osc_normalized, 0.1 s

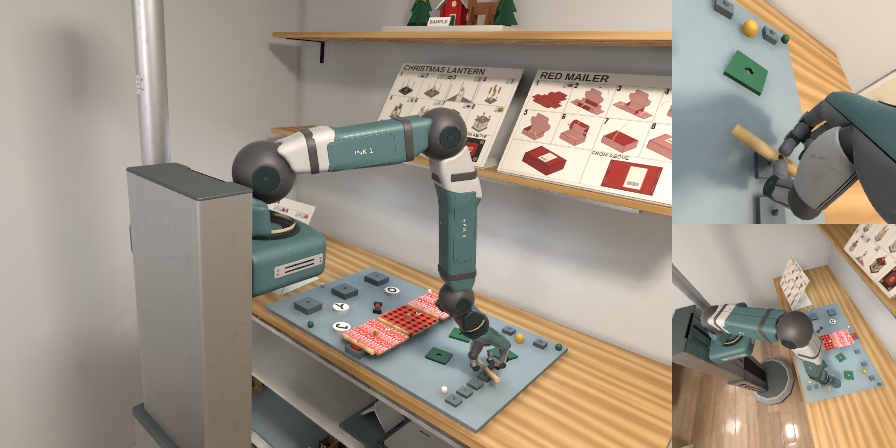R 510 -274 911, 0 0 -100, 84 -55 0, 1, tips 18 34 107, 19 56 108, 7 44 65. Base. Camera -484 -718 1582, 68 66 -30, 71 -70 5

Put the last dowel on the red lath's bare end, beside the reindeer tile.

[0.077, 0.082, 0.064, 0.000, 0.000, 0.055, 0.99, 0.000, 0.000, 0.000, 0.000, 0.000, 0.000, 0.000, 0.000, 0.000, 0.000, 0.000, 0.000]
